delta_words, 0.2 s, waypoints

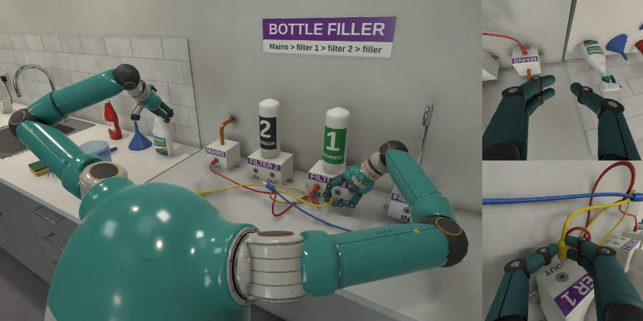R 248 582 840, -56 78 28, -66 -63 41, 8, tips 0 -14 144, 12 11 146, -12 12 145. L -296 358 1081, 16 72 68, -85 -25 47, 23, tips 0 21 146, 12 -19 147, -12 -20 147. Base. Camera 628, -3 46 89, 100 6 0

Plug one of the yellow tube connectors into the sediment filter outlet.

R right 1 away 2 tipaway 0 close 8t500532480i500474486m500474486 L right 0 close 1t500501500i500500500m500499499 B500500500
